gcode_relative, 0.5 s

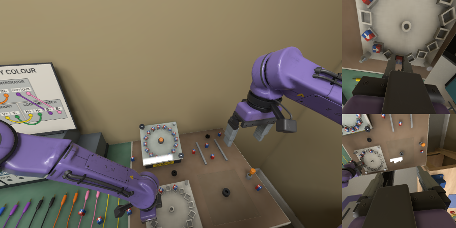R 360 -290 341, 0 0 -100, 0 -100 0, 94. L 316 25 32, 0 0 -100, -100 0 0, 21. Base. Camera 135 -17 651, 77 -16 -62, -20 -98 0

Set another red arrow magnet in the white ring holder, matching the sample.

T2 G91 G1 X37.4 Y45.0 Z29.4 A0.0 B-0.1 C5.6 S30.8
